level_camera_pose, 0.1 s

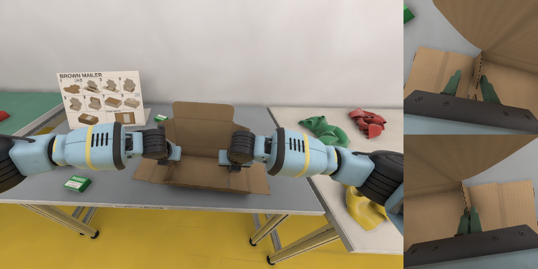R 117 485 344, 1 94 34, 100 0 -5, 2. L -126 472 377, 5 88 46, 100 0 -10, 44. Base. Head 0 42. Camera 519, 0 67 74, 100 0 0
R529621336501594534600500495002 L468618344505588546600500490044 B500500500 E500500

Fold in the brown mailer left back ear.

R530623336501594533600500495000 L469617344506587549599500489073
